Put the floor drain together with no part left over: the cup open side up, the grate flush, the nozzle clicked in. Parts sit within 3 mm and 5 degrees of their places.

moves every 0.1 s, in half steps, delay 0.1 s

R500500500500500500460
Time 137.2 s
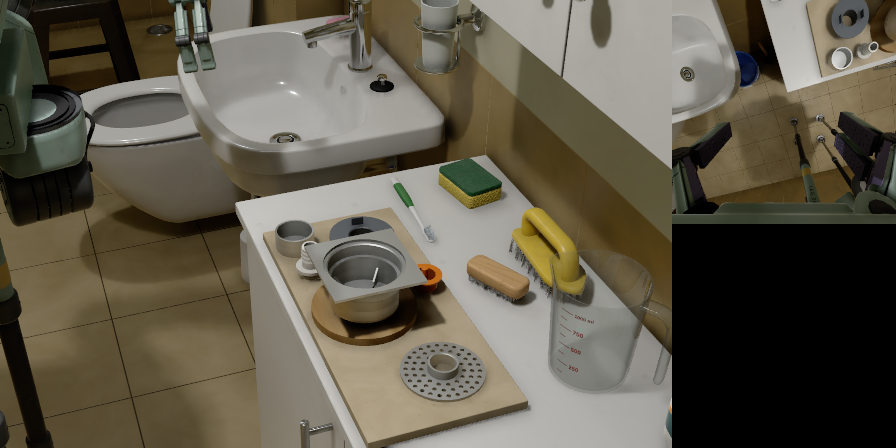C534 R450659596513599502504502400120e368646616

R507510493500498500460e497490493
R517524480499496502460e501480491
R531540465498494503460
R545556455497492505460
R551564449499490506460e556492516
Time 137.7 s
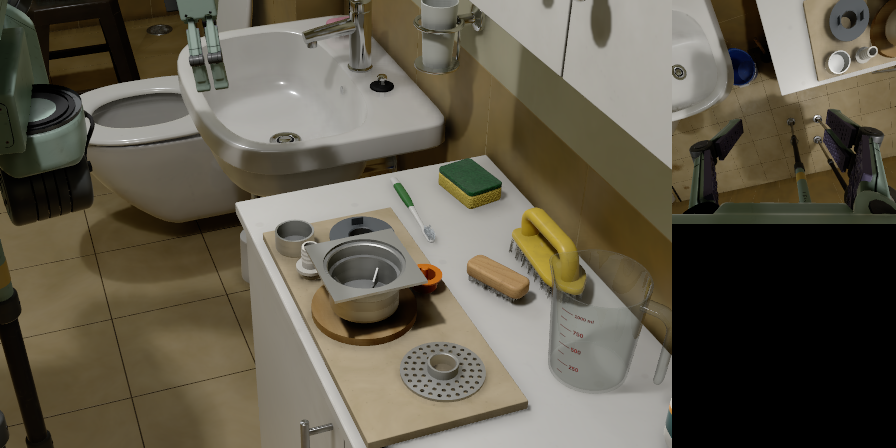C534 R456667590510599502509501400090e371642616

R552566447499490506460e562494518
R550564446498490503460e573508522
R550564446498490503460e579514524
R553566446497490505468e582504516
R552564447497490505500e580498508
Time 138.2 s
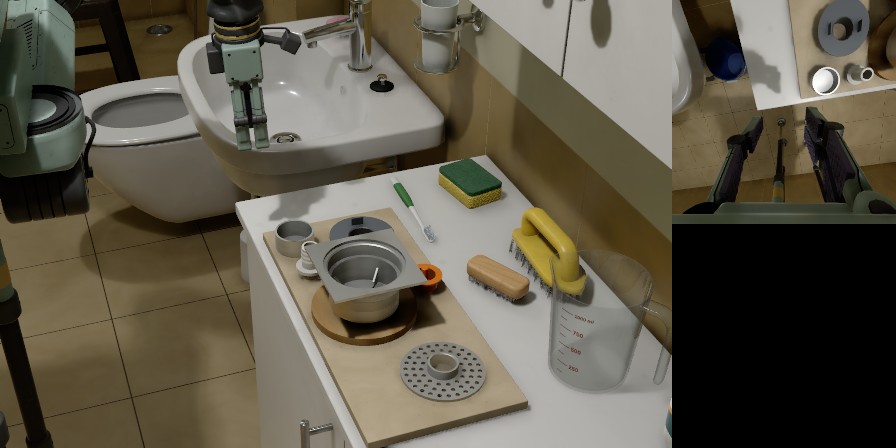C534 R468684577505600501517500401049e387642620

R549562448498490503500e591520512
R545560450498490503500e589524508
R540552459498492503500
R532538468499494502500
R519520481
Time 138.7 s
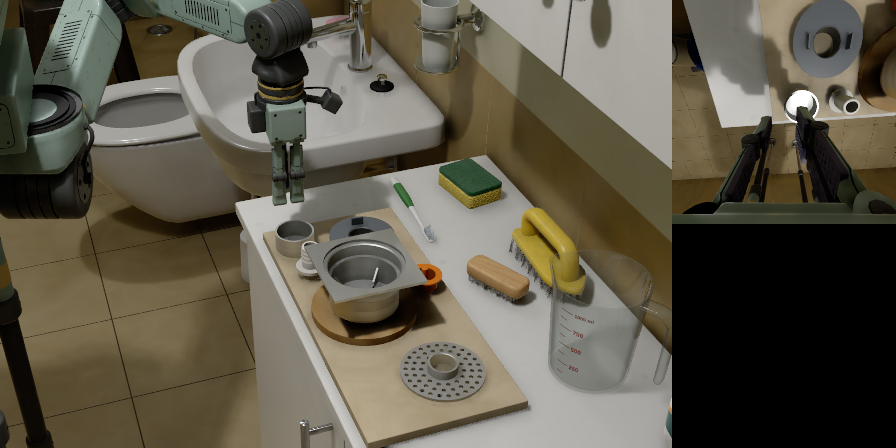C534 R481700563500600500526500403031e412645621

hold
R500502500500500500500
R500500500
hold
R499506502
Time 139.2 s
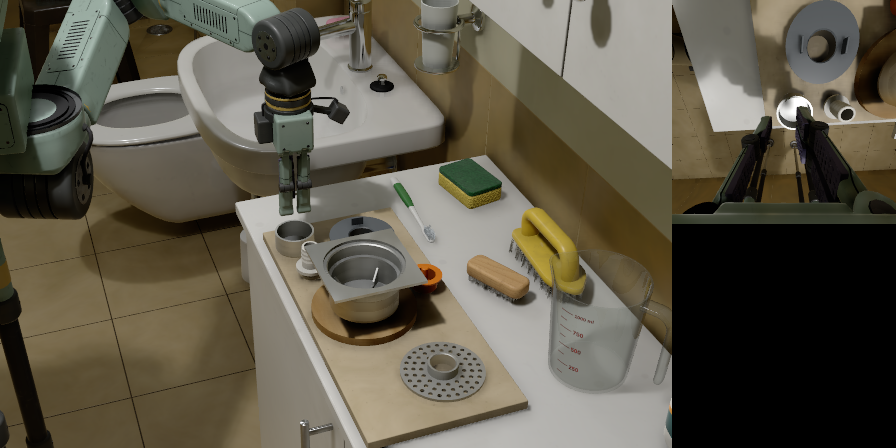C534 R482701562500600500526500404031e414644621

R496518507
R496528507
R498534503
R498532499
R500526500
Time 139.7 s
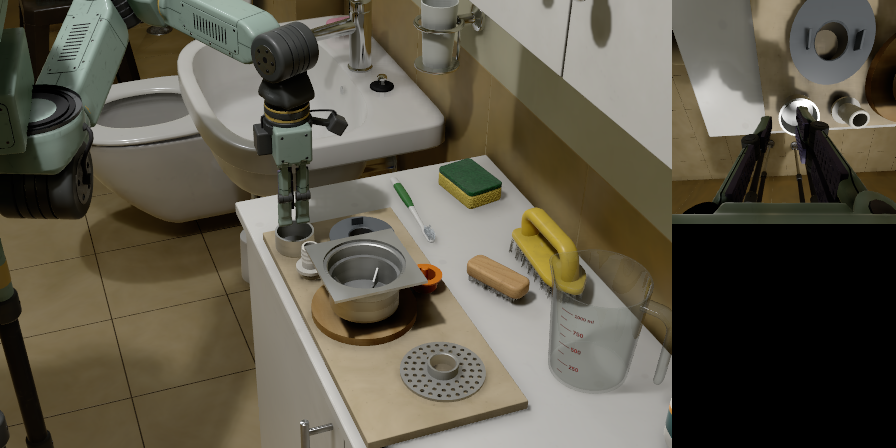C534 R482708563500600500526500404031e413647622

R500520500
R500516500
R500512500
R500506500
R500504500
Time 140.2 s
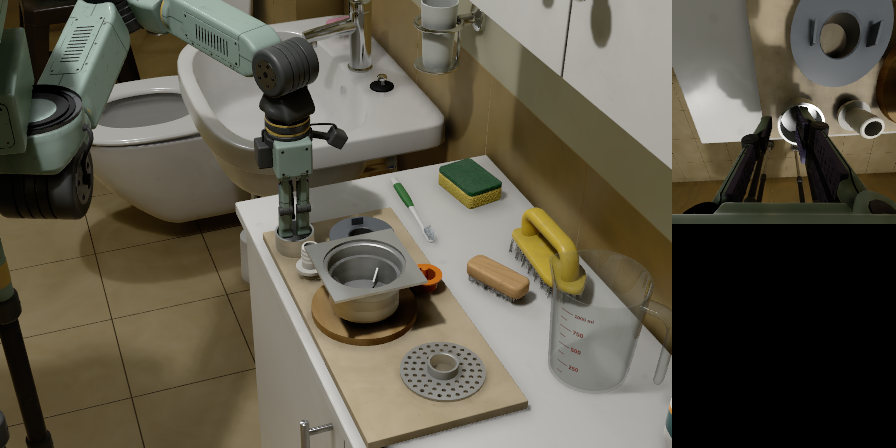C534 R482712563500600500526500404031e414649623

hold
R500500500
R500498500500500500479
hold
hold
hold
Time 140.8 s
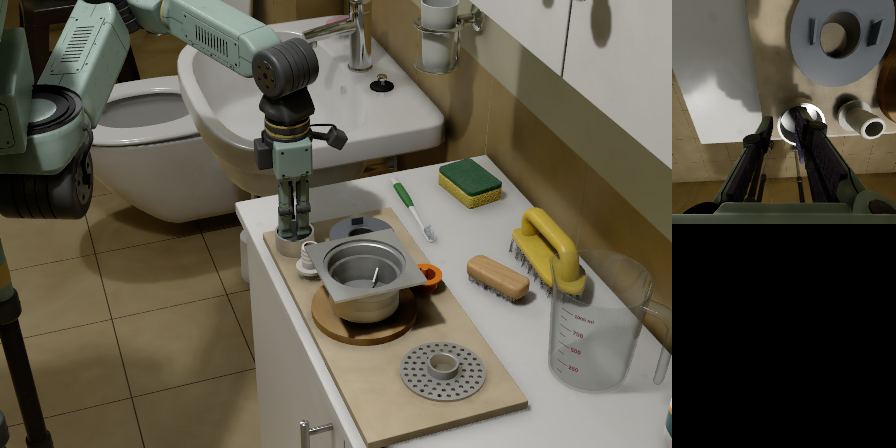C534 R482712563500600500526500404025e414649623

hold
hold
hold
R500500500500500500494
hold
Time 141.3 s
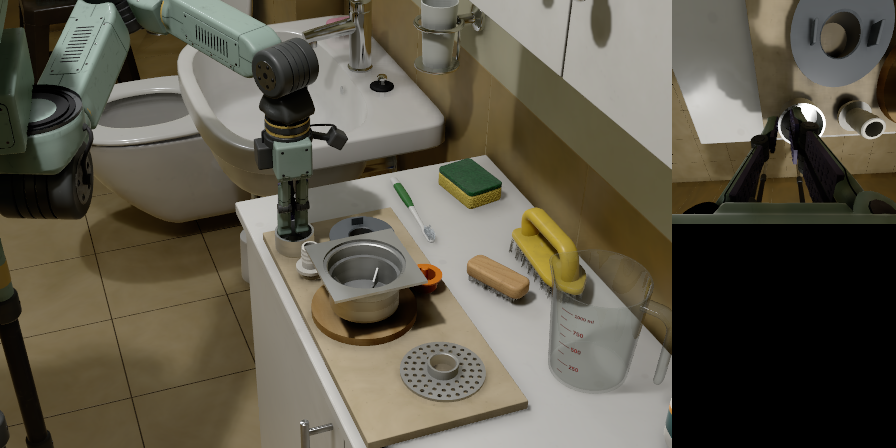C534 R482712563500600500526500404014e414649623

hold
hold
hold
R500472500
R501442498500500500504
R511418483e520484491
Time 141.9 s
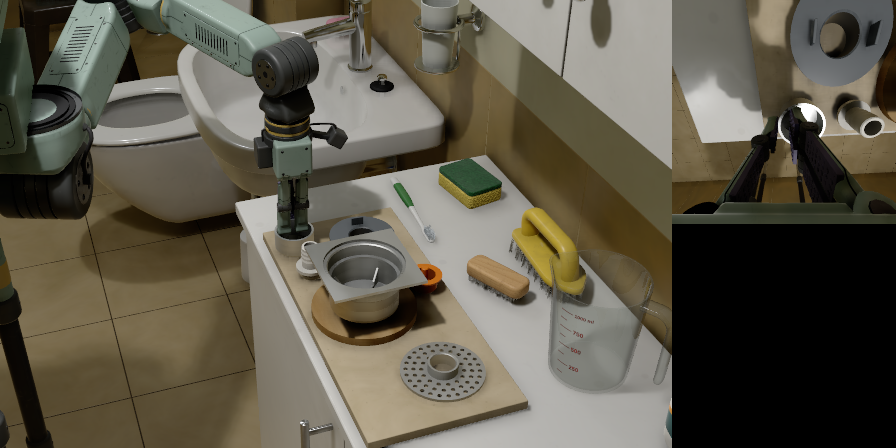C534 R482710563500600500526500404014e413648623

R521412466e550494489
R538428443e575480474
R550450423e591468460
R558470411e610490456
R563484407e612500450
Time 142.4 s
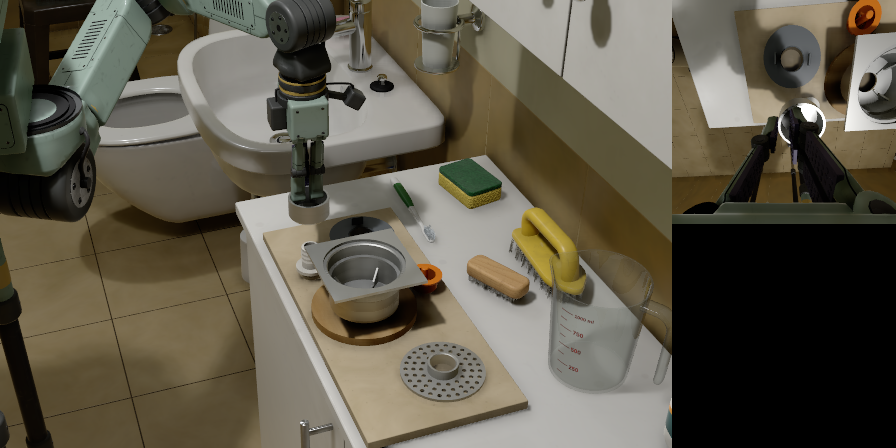C534 R491690549499600500526500404014e435642614

R561496411e594492443
R556498415e580488439
R545500429499500497500e568504451
R533502450e555524468
R518502476e533522485
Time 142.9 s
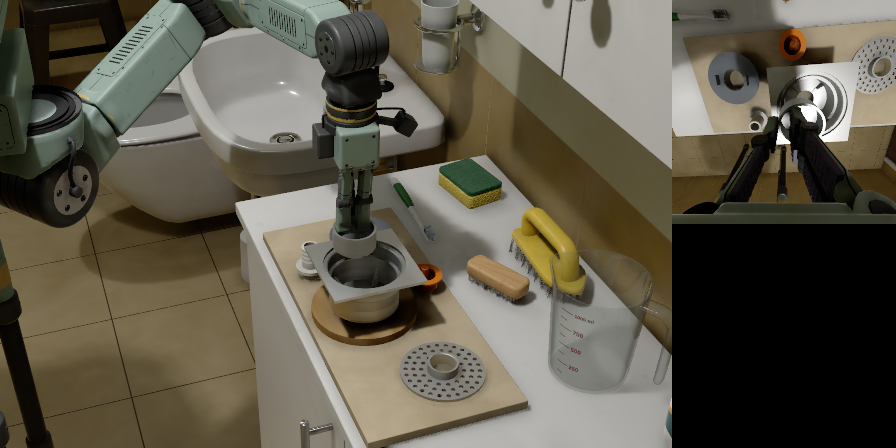C534 R505688527500600501526501404014e456643600

hold
hold
hold
R500514500
R500530500
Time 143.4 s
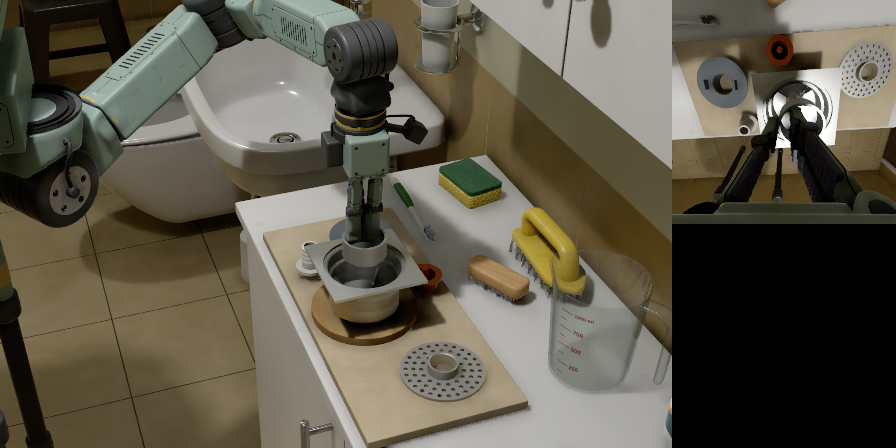C534 R507689525500600500526500404014e458644600

R500546500
R500554500
R500550500
R500540500
R500528500
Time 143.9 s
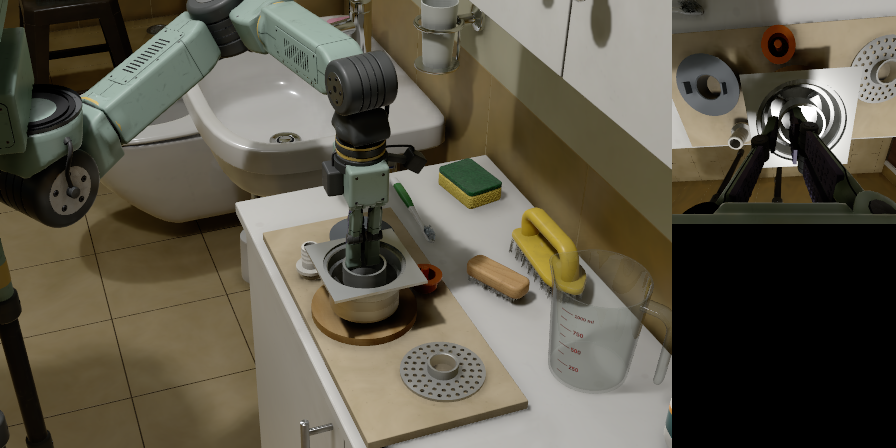C534 R507701525500600500526500404014e459649601

R500522500
R500514500
R500510500
hold
hold
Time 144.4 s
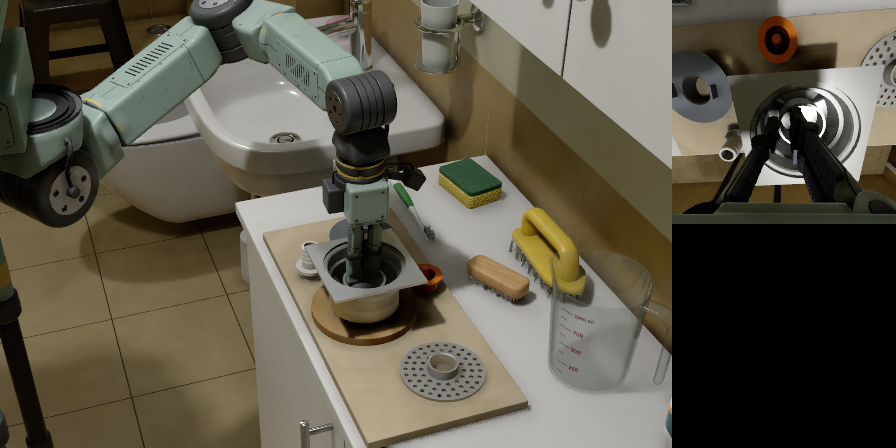C534 R507706525500600500526500404014e459651602

R501500498500500500510
R502500497500500500506
hold
hold
hold
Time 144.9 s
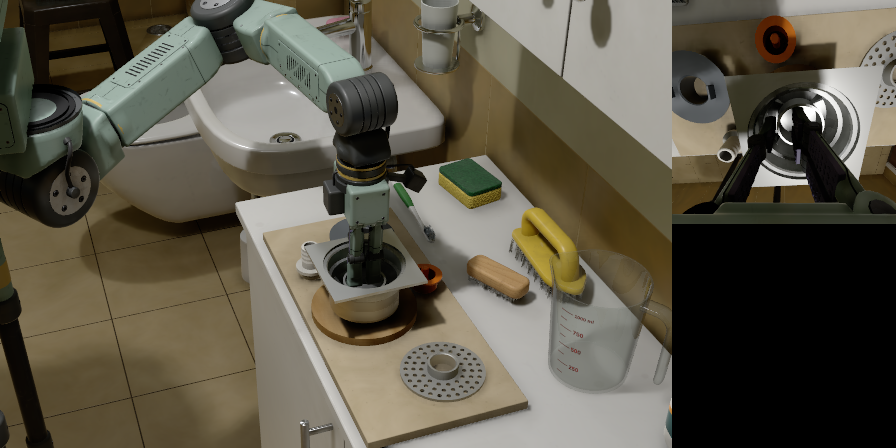C534 R507706525500600500526500404020e460651602

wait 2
R500474500
R498448503501500498540
R499436521503500492540
R501442540505500484540
R503462563506500475540
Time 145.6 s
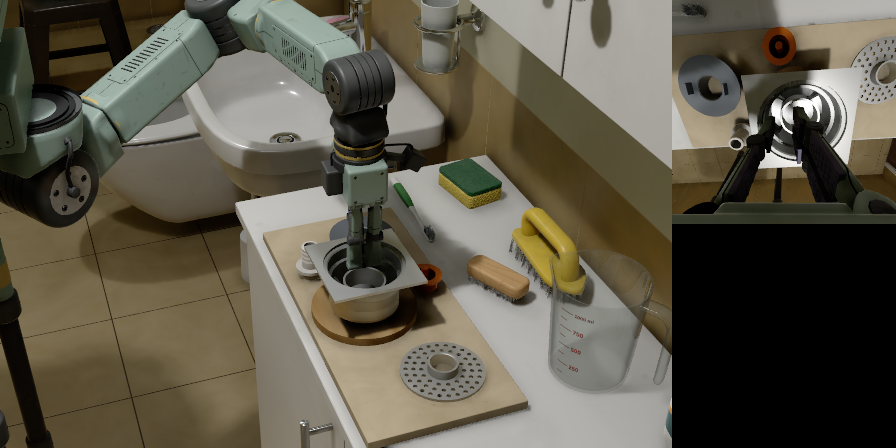C534 R507696528504600501527500404029e454645603

R503484578507500469539e430504551
R503496582510500466500
R503502582510500466500
R502514579510500466500
R503528570510500466500
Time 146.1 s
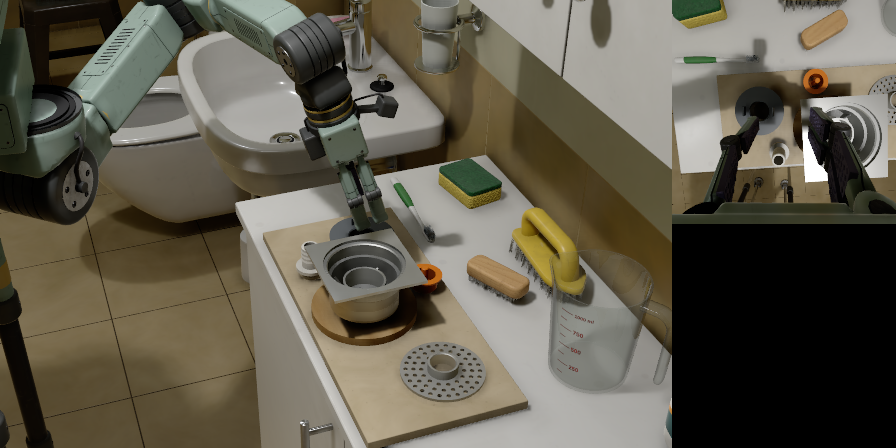C534 R508692546530595508527500404068e438647615

R504538543508500472500
R501540517507500478500
R501526503504500486500
R500510500
hold
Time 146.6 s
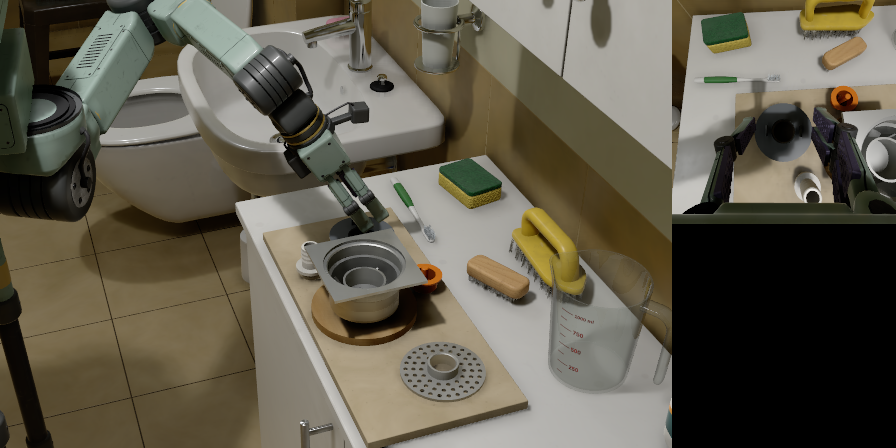C534 R508701557552584514526500404072e425653622

hold
R500512500501502503500
R502524501
R502528501500502500500
R500524500
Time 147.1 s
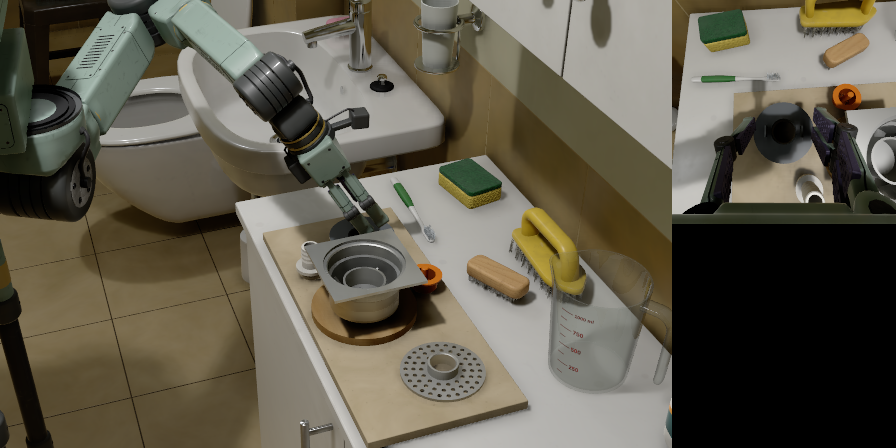C534 R508703557551585514526500403072e425654622

R498518499
R500514500
R500510500
hold
R500502500
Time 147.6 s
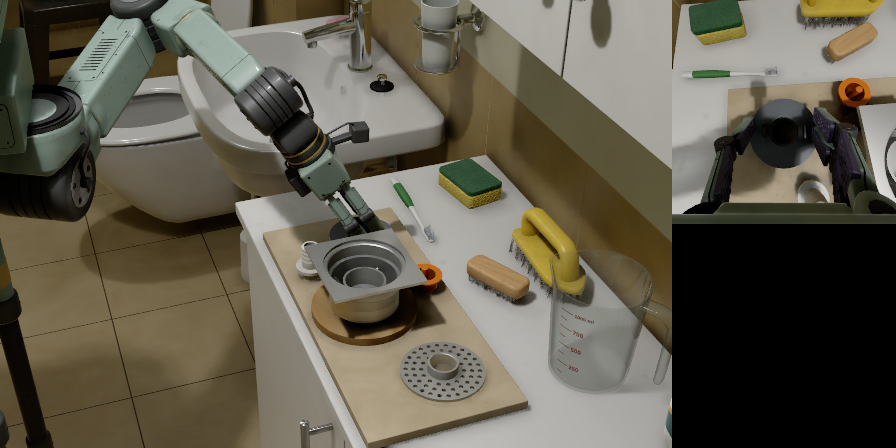C534 R508708557551585513525500403072e425657623

R500500500500500500482
R500500500
hold
hold
hold
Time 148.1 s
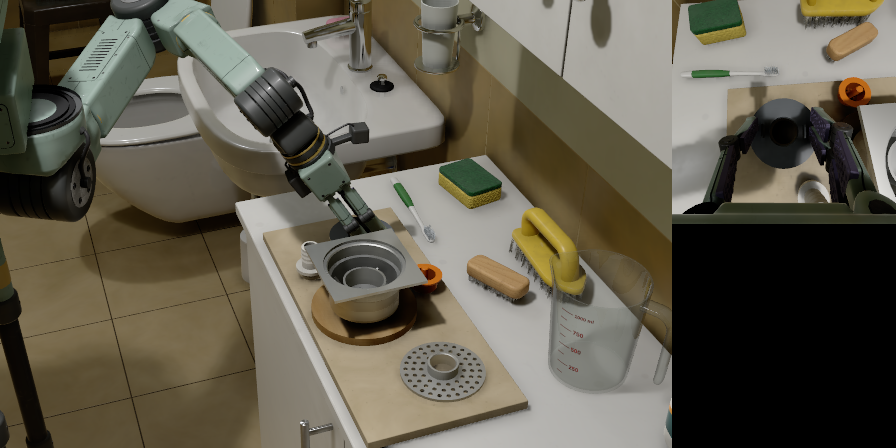C534 R508708557551585513525500403062e425657623

R500500500500500500494
hold
hold
hold
hold
R498476499
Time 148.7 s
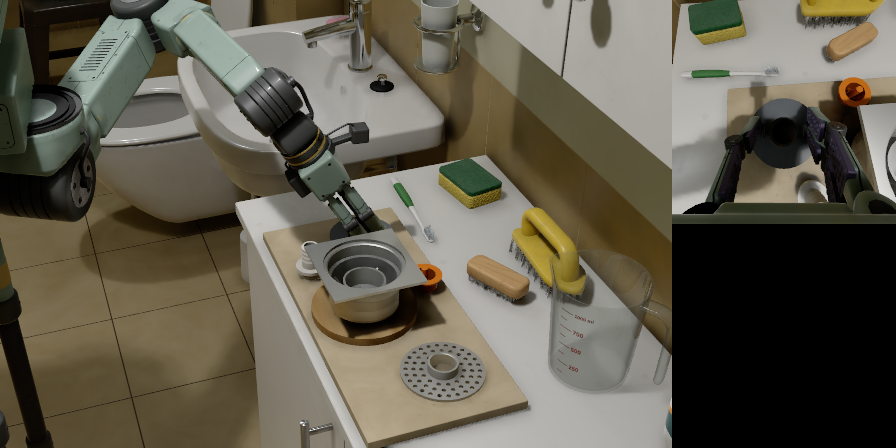C534 R508708557551585513525500403057e425657623

R500450496
R500426488500498500500
R500414477
R500418455500496500500e538454469
R501430434500494500500e573476463
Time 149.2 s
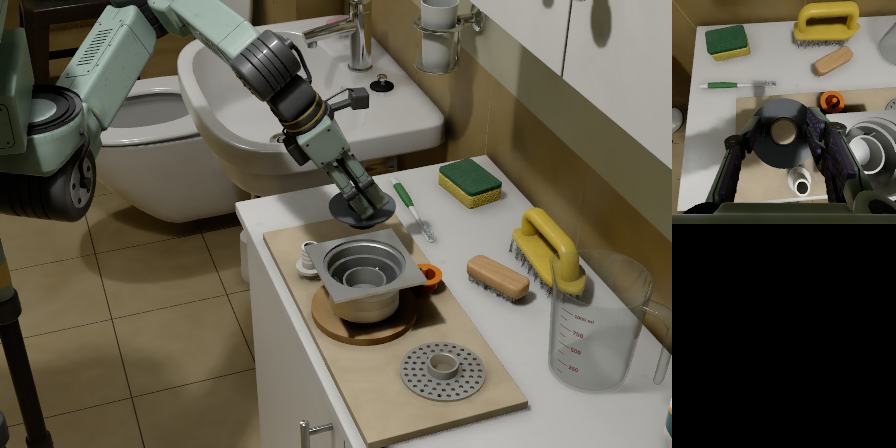C534 R508689551551585514527500404057e429647618

R503456417500494500500e586476453
R502480407500494500500e583462439
R500494406500494500500e585474435
R500500410500494500500e588494435
R501508430e564496446
